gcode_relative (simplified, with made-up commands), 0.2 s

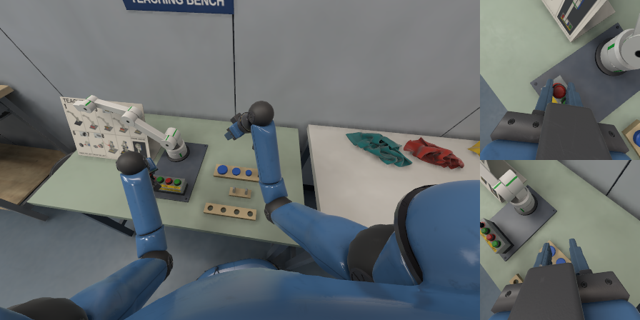R 607 -77 1018, 52 33 -79, 56 -83 2, 36. L 563 301 896, 45 22 -87, 44 -90 0, 27. Base. Camera 103 -14 1507, 59 -11 -80, -19 -98 0

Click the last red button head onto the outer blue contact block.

T2 G91 G1 X0.3 Y0.1 Z-10.3 A0.0 B0.0 C0.0 S0.0
